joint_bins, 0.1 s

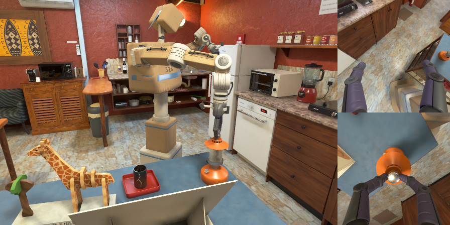R joints 96 24 -125 35 -75 30 12, 505 -416 233, 0 0 -100, -1 100 0, 22, tips 0 -20 145, 0 18 146. L joints 129 77 -80 145 -84 10 -109, 363 330 473, 65 -20 -73, -10 -98 18, 126, tips 0 75 146, 0 -74 147. Torso joints 684. Base. Camera 669 -1259 614, -41 86 -32, 90 43 0

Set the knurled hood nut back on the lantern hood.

128 128 128 129 128 128 173 13 128 128 128 128 128 128 128 128 128 128 128 128 128 255 128 128 128 128 128 128 128 128 128 128
